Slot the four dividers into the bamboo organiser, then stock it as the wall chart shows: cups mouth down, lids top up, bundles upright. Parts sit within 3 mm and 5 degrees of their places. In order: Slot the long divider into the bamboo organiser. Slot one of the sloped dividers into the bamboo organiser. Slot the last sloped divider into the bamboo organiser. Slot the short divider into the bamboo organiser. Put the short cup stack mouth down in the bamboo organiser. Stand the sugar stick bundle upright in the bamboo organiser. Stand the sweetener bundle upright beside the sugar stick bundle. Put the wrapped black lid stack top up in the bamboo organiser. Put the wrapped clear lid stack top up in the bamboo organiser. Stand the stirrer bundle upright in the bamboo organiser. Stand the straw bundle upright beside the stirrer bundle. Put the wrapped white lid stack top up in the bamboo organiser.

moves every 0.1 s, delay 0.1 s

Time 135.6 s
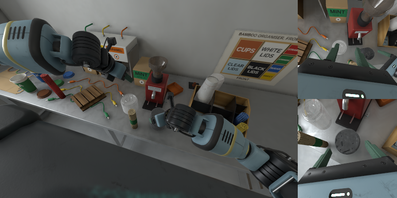C549 R514624325481582554594500534102e592597263 L473581352530581550585500448050e383531305 E517549

R496514512
R496513511
R496511509500500501497
R498507506
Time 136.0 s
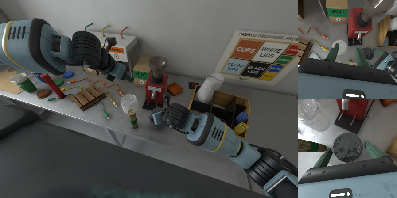C549 R512630330481582554594500535099e589598263 L473581352530581550585500448050e383531305 E517549

R500503503500500500497
hold
R500499500500500500497
hold
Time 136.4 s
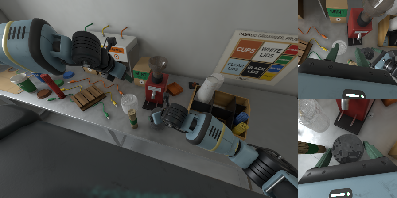C549 R512631332480582554594500535093e588599264 L473581352530581550585500448050e383531305 E517549

R500500500500500500497
hold
R500500500500500500497
R500499500 L499502500500500500540
R502490500 L497510499501501500540
R506478500 L494520499501502499540
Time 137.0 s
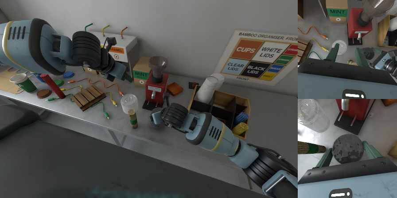C549 R512631332480582553594500535091e588599264 L473581352530581550585500448054e383531305 E517549

R518470499500503500500 L490531499502503498540
R531468499500506500500 L487540500503504498527
R541468500500508500500 L486546499503505498500e487520489
R546468500500508500500 L486548498503505498500
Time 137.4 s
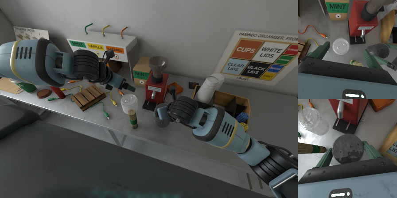C549 R519619331483582554595500530091e594594264 L469594352534579551583500444110e378538302 E517549

R549469499500508500500 L486546499503505498500
R550473499500509500500 L486542499502505499500
R551477499500509500500 L489532499502504499500
R553483499500508500500 L493523499
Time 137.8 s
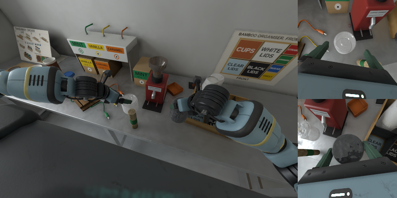C549 R540606331490582556598500518091e606588260 L463614352539576551578501438110e374546298 E517549

R556488499500509499500 L497513500501501499500
R557492499500510499500 L499504500
R557497499500511500500e526489474
R557501499500511500500
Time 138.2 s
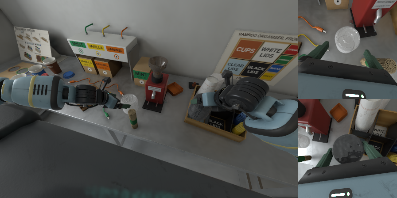C549 R564601331498582557600500504091e618583250 L461620352542575551577501436110e373549297 E517549

R555503499500511500500 L500500500
R552505498500510500500
R542506499500508500500
R531505499500505500500
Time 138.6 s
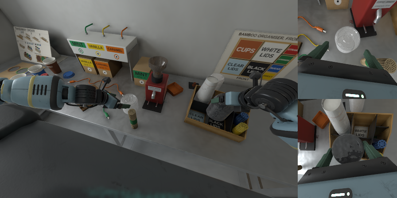C549 R588602330507582557599500488091e627580239 L461620352542575551577501436110e373549297 E517549

R518503500500503500500
R508501500
R502500500500501499500
R501500500
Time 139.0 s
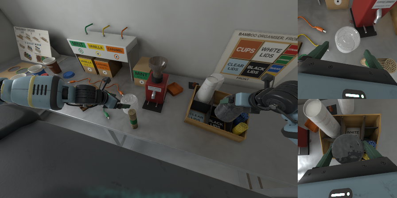C549 R597604330509582556599500483091e629579235 L461620352542575551577501436110e373549297 E517549

hold
hold
R501509499
R502518500
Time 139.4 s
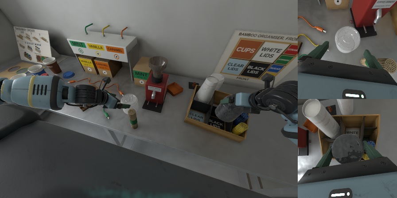C549 R598604330510582556598499483091e629579235 L461620352542575551577501436110e373549297 E517549

R502525500
R500528500
R499531500
R500531500
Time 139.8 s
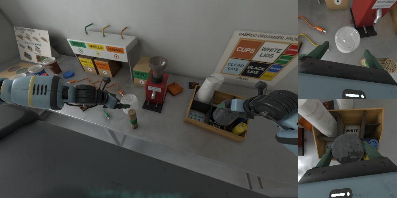C549 R598614330510582556598499483091e628583232 L461620352542575551577501436110e373549297 E517549

R500527500
R500522500
R500515500
R500510500
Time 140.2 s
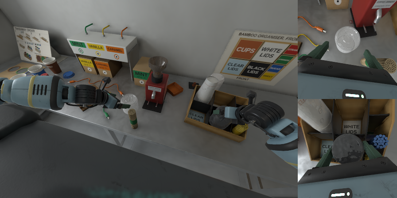C549 R598625330510582556598499483091e627587230 L461620352542575551577501436110e373549297 E517549

R500508500
R499507500
hold
hold
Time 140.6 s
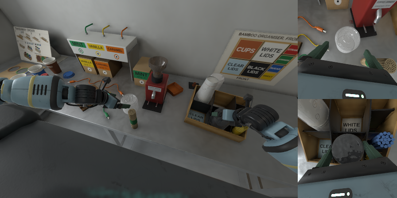C549 R598629330510582556598500483091e626589229 L461620352542575551577501436110e373549297 E517549

hold
R500500500500500501513
hold
hold
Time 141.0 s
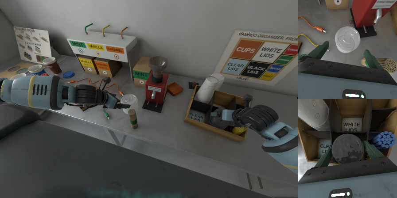C549 R598630330510582556598500483103e626589229 L461620352542575551577501436110e373549297 E517549

hold
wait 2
L504504505e507498508
L509509510
L511511513500499500500
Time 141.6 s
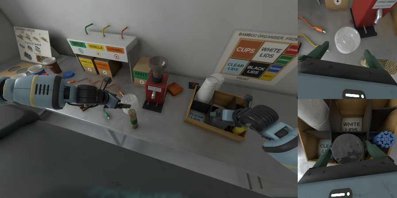C549 R598630330510582556598500483104e626589229 L462621353542575551577501436110e374549298 E517549

L511512513
L511511513
L510511512
L509510511
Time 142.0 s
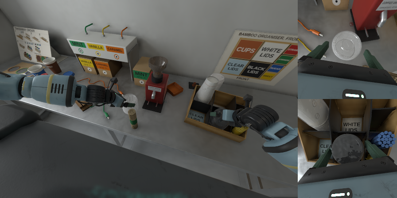C549 R598630330510582556598500483104e626589229 L467626359541575552577501437110e380551304 E517549

L508508510500500500497
L505505506
L502502502500500500497
hold
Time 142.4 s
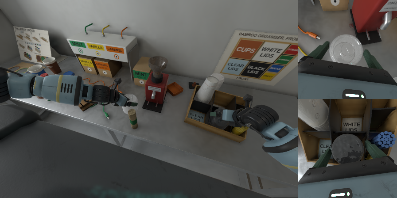C549 R598630330510582556598500483104e626589229 L469629362541575552577501437104e384552308 E517549

L500500500500500500497
hold
L500500500500500500497
hold
L500500500500500500497
R500499500 L500499500
R500491500 L500490500
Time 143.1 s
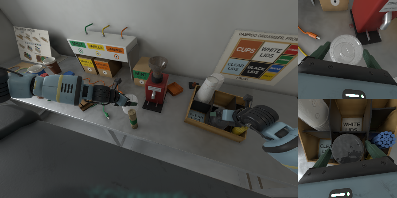C549 R598630330509582556598500483104e626589229 L470629362541575552577501437101e384552308 E517549

R501481500 L500479500e497486498
R501469499 L500467500e494480496
R503462498500499499500 L500458500e493479494
R506458496500497499500 L500453499e492479492
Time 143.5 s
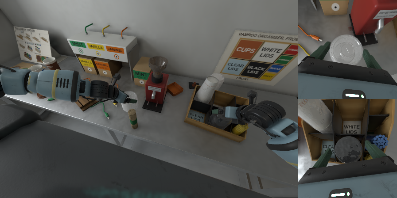C549 R598622330510582556598500483104e627586230 L470621363541575552577501437101e383548307 E517549

R510453495500496500500 L502448499e493479492
R511453493499495500500 L507450496e498480496
R511455493499495500500 L515453491500501500500e503481500
R511457494500496500500 L525460485500504500500
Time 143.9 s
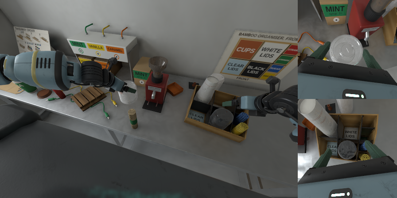C549 R602602327507582556599500488104e632577230 L471600361541575552577501437101e380538304 E517549

R510462494500496500500 L534469480500506500500
R508473495500497500500 L540483475500507500500
R506480497500498500500 L544490474500508500500e528487519
R503489499 L546498473500508500500e534488521
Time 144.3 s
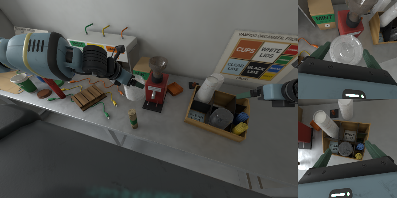C549 R606586325504582557600499494104e634570229 L485586353545575548572501431101e387532309 E517549

R502496500 L547500475500508500500e538490521
L548503479500508500500e541495521
R500500500 L550505483500507500500e545499521
L551507487500507500500e547501519
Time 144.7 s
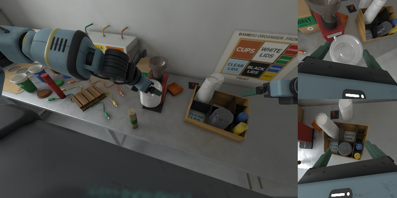C549 R607584325504583556600499494104e635569229 L505586343550575543564501423101e403528318 E517549

Re501497499 L552507490500508499500e547501515
L552508494500508499500e547502511
L551510497500508500500e547505509
L551511501500507500500e547508507
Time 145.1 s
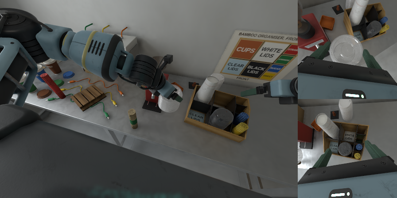C549 R607583325504582557600499494104e635568229 L528589338555575537555501416101e424528324 E517549

R500500500500499500500 L551512504500507500500e546510504
L551511506500507499500e545510500
L550512507500507499500
L547512508500506500500
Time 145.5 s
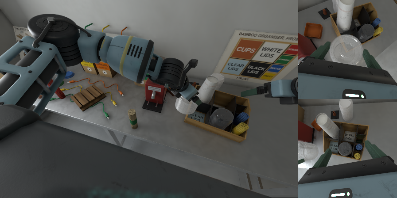C549 R607583325503582557600499495104e635568229 L550594339558575530545501411101e445532326 E517549

L543512508500506500500
L536509507501505499500
L526507506501503499500
L514503504500502500500
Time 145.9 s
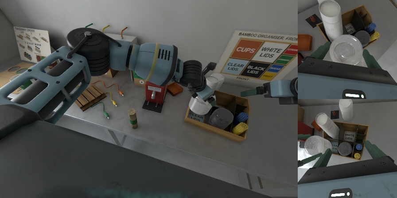C549 R607583325503583556600499495104e635568229 L569599342561575525537501407101e462539323 E517549

L506501502500501500500
L502500502
hold
hold
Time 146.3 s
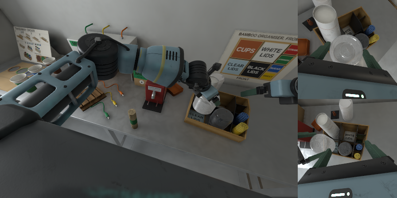C549 R607583325503582556600499495104e635568229 L573600343561575524535501406101e466541322 E517549

L500500500
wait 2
L500509500
L500519499
L500527499e503512500
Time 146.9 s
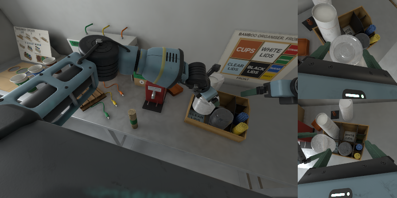C549 R607583325503582556600499495104e635568229 L574603343561575524535501406101e466542322 E517549

L500530500501501500500e504514499
L499532501e504518498
L500530501e504518497
L500529500e504518498
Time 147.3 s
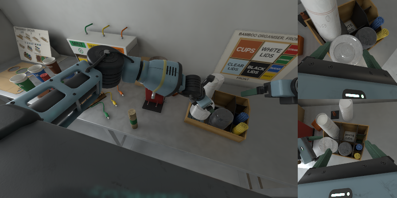C549 R607583325503582557600499495104e635568229 L573616343561575524535502406101e468548322 E517549

L500525499e503516498
L500516500e502510498
L500509500e501506498
L499509500e501505499
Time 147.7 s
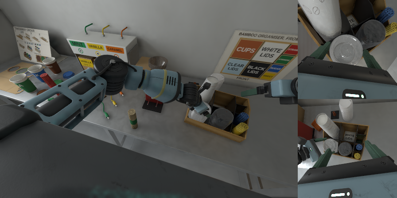C549 R607583325503582557600499495104e635568229 L574625343561575524534502406101e469555321 E517549

L499508500
L500504500
hold
L500500500
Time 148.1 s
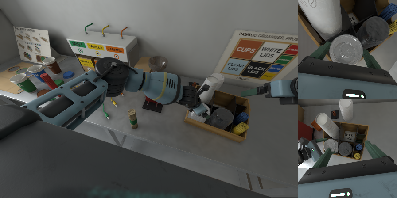C549 R607583324503582556600499495104e635568229 L573627343561575524535502406101e470556320 E517549

hold
L500500500500500500509
hold
hold
hold
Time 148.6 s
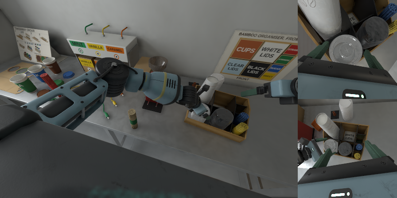C549 R607583324503582556600499495104e635568229 L573627343561575524534502406110e470557320 E517549

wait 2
R490502499500499500497 L500490501
R478505499501497500500 L497479501500499500497
R466507498501495500497 L486471503500496500500
R457509497501493500500 L473471504500494500497
R451510497501492500497 L460476507500491500500
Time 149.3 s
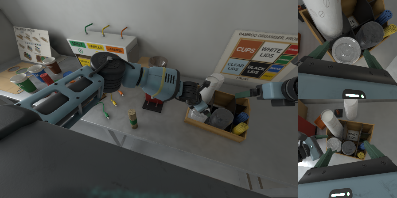C549 R598585324501582557600500499099e634570231 L571620344561575526537502407107e466552322 E517549

R448510497501492501500 L452483508500489500497e457484510
R447511497501492501497 L449485509499488499500e455486508
R447511497501492500500 L448485510499487500497e454488505
R447512497501492500497 L447486509500487500500e455490502
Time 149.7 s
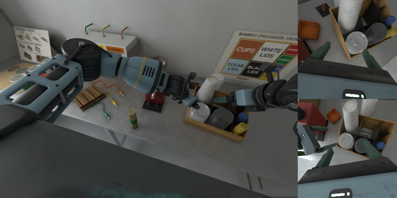C549 R576589323493581559599500511093e629575239 L552611347557575535551502414101e448544327 E517549

R447510497502491501500 L447485509500487500497e455489499
R448511496501491501497 L447486509500488501500e456491497
R448511496501492500500 L448486509500488501497e457491495
R447510497501492500497 L448485509500487500500e457491492
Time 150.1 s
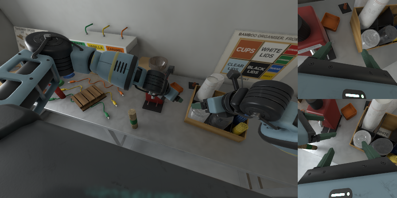C549 R553594321485580559597501524087e620581249 L528605351549575545567501425095e429540327 E517549

R447510497501492501500 L447486509499487500497e457491489
R448510496501492501497 L447486509499488500500e458492486
R447511496501492500500 L447486509500488501497e457493483
R447511496502491500497 L447486509500487501500e459495481
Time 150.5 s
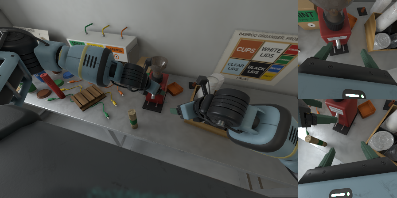C549 R530598320478578558594501535081e607586260 L505598354540575553579500439089e409536322 E517549

R447511496502491501500 L447487509500487500497e461496479
R448512496501492501497 L446490508500487500500e461499477
R448510496501492501500 L446489509500487500497e462501475
R451509496501492500497 L446491509499488500500e465503473
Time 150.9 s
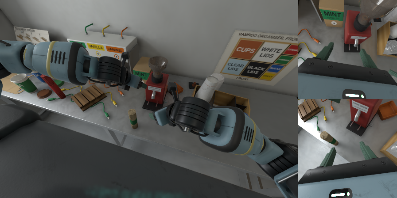C549 R507603318470577556588500547075e592591268 L482593358529574560590500456083e392535313 E517549

R457508497501493500500 L446493508500488501497e467505472
R467506498501495501497 L445493508500487501500e469506471
R477506498501496501500 L445497508500486500497e472509471
R487503498501498500497 L445497509500487500500e474510470
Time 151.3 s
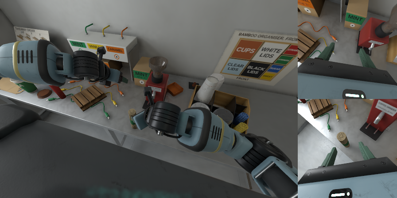C549 R489607317464576554583499555069e579592273 L458589362518575564596500473077e377537301 E517549

R495500500500499500500 L445498509500487500497e478510471
R499500500500500500497 L445501509500487500500
L445502508500487501497
R500500500500500500497 L444503508500486501500
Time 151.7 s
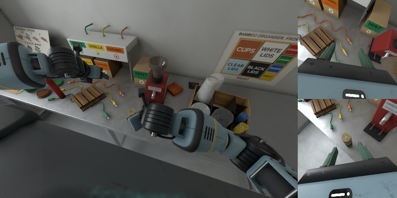C549 R485607317463576554582499557063e576593273 L434588365506575566600499493071e366542287 E517549

L445503508500486500497
L445503508500487500500
L445504508500487500497
L445504507500487500500
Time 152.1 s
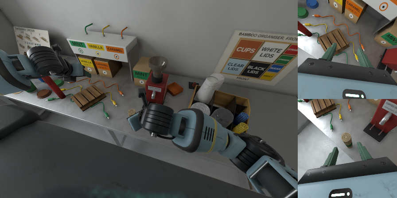C549 R485607317463576554582499557060e576593273 L409590368492575565599499513065e361546277 E517549

L445504507500487500497
L445504507500487501500
L445504508500487501500
L445504508500487500500
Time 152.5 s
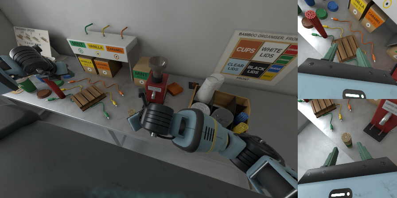C549 R485607317463576554582499557060e576593273 L385592371480576562595499532059e358548271 E517549

L445504507500487500500e500503496
L449503506500488500500e501503499
L455503505500489500500e502501502
L465502504501491500500e501499503
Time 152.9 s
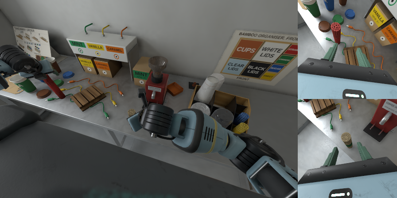C549 R485607316463576554582499557060e576593273 L361594374469576557587499549059e358549269 E517549

L476502503501494501500e501499503
L486502502500497501500
L494500501
hold
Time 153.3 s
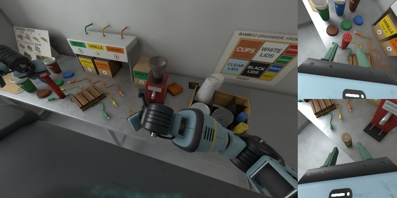C549 R485608317463576554582499557060e576593273 L350595376463576554582499557059e358549270 E517549

hold
hold
R496506504500500501497
R493513509
R491517512500499500497
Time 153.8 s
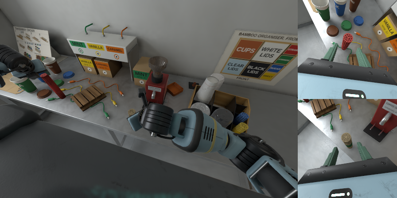C549 R484608317463575554582500557058e576593273 L350595376463575554582499557059e358549270 E517549

R490516513
R491516513500500500497
R492515512
R492514511500500500497
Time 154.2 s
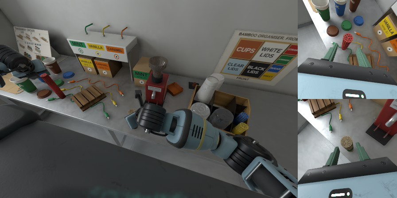C549 R480616323462576554582500558052e573594273 L350595376463575554582499557059e358549270 E517549

R493512509
R496508505500500500497
R499503502
R500500501500500501497
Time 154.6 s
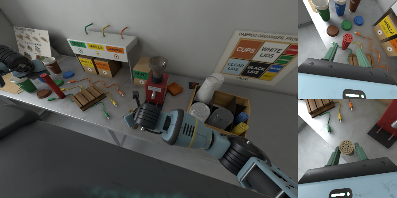C549 R478621326463576553582499558046e570595273 L350595376463575554582499557059e358549270 E517549

hold
R500500500500500500497
hold
R500500500500500500497
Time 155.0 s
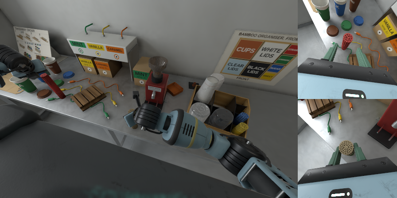C549 R477621327462575553582500558040e570596273 L350595376463575554582499557059e358549270 E517549

hold
R501498500500500500497
R502489500
R506479501
